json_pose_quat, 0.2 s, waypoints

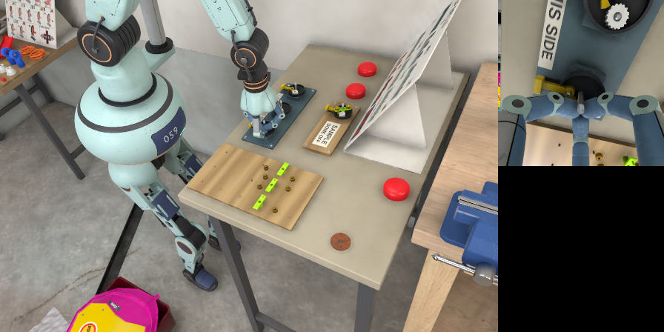R 355 62 19, 0 0 -100, 97 -26 0, 1, tips 0 -9 130, 7 4 130, -7 4 130. Base. Camera 820 -603 744, -44 54 -72, 86 49 -16
{"arm": {"position": [0.355, 0.062, 0.019], "rotation": [0.001, -0.792, -0.610, 0.002], "gripper": 0.001, "thumb": [0.000, -0.009, 0.130], "index": [0.007, 0.004, 0.130], "middle": [-0.007, 0.004, 0.130]}, "base": [0.000, 0.000, 0.000]}

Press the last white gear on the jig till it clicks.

{"arm": {"position": [0.355, 0.062, 0.026], "rotation": [0.001, -0.792, -0.610, 0.003], "gripper": 0.009, "thumb": [0.000, -0.015, 0.132], "index": [0.012, 0.007, 0.131], "middle": [-0.012, 0.007, 0.131]}}
